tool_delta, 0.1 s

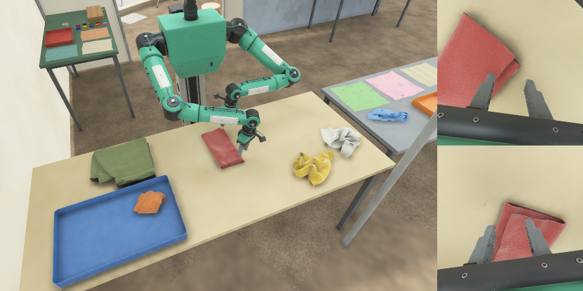R 107 1016 953, -17 98 -7, -60 -16 -79, 45. L 19 1015 1175, -21 97 -8, 59 20 78, 45. Base. Camera 1870, -1 72 70, 100 2 0

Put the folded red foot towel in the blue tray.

R495504503503503484500 L502493504497495484500 B500500500
